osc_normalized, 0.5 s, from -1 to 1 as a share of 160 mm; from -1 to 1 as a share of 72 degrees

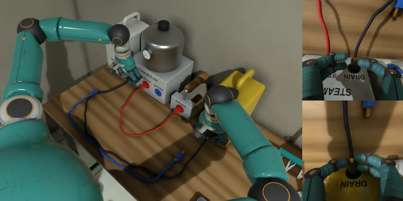R 575 -73 42, 13 1 -99, -12 99 0, 11, tips 0 -17 129, 12 9 131, -12 14 130. L 509 323 64, 14 3 -99, -18 98 0, 21, tips 0 19 129, 12 -19 130, -12 -19 131. Base. Camera 103 -309 762, 43 51 -74, 78 -62 3

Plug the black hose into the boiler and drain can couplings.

[0.000, 0.000, 0.000, 0.000, 0.000, 0.000, 1.00, 0.000, 0.000, 0.000, 0.000, 0.000, 0.000, 0.000, 0.000, 0.000, -0.245, -0.531, 0.263, 0.016, -0.092, -0.294, 0.87, 0.000, -0.018, 0.001, 0.000, 0.040, 0.000, 0.000, 0.041, 0.000, 0.000, 0.000, 0.000]
